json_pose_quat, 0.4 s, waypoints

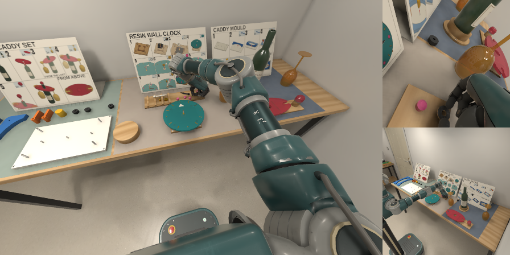R 686 -206 14, 0 -1 -100, -17 -98 1, 8, tips 18 30 106, 18 63 108, 6 44 66, -10 40 59, -21 40 53. Base. Head -14 53. Camera 128 -20 493, 58 -14 -80, -24 -97 0
{"arm": {"position": [0.686, -0.206, 0.014], "rotation": [0.004, 0.996, -0.087, -0.002], "gripper": 0.008, "thumb": [0.018, 0.030, 0.106], "index": [0.018, 0.063, 0.108], "middle": [0.006, 0.044, 0.066], "ring": [-0.010, 0.040, 0.059], "little": [-0.021, 0.040, 0.053]}, "base": [0.000, 0.000, 0.000], "head": [-0.240, 0.921]}

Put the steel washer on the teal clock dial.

{"arm": {"position": [0.634, -0.162, 0.054], "gripper": 0.000, "thumb": [0.018, 0.033, 0.105], "index": [0.019, 0.059, 0.106], "middle": [0.006, 0.044, 0.065], "ring": [-0.011, 0.042, 0.057]}, "head": [-0.238, 0.920]}
